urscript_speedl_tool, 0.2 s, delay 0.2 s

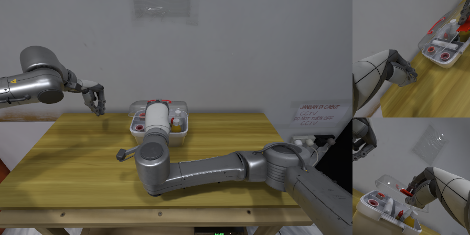R -66 353 480, 1 61 79, 1 -79 61, 14, tips 16 36 135, 26 65 135, 6 66 135, -11 43 71. L -284 363 520, 0 100 0, -36 0 -93, 0, tips 18 -45 135, 26 -55 136, 6 -55 135, -11 -44 66. Base. Head 5 37. Camera 1275, 0 60 80, 100 0 0

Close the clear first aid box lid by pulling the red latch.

speedl(in_tool([-0.003, -0.079, 0.033, 0.00, 0.00, 0.00]), a=5) # right
rq_move(222) # right
set_thumb([0.000, 0.000, 0.000]) # right
set_index([0.000, 0.000, 0.000]) # right
set_middle([0.000, 0.000, 0.000]) # right
set_ring([0.000, 0.000, 0.000]) # right
speedl(in_tool([0.000, 0.000, 0.000, 0.00, 0.00, 0.00]), a=5) # left
rq_move(255) # left
set_thumb([0.000, 0.000, 0.000]) # left
set_index([0.000, 0.000, 0.000]) # left
set_middle([0.000, 0.000, 0.000]) # left
set_ring([0.000, 0.000, 0.000]) # left
set_base([0.000, 0.000, 0.00])
set_head([0.00, 0.00])
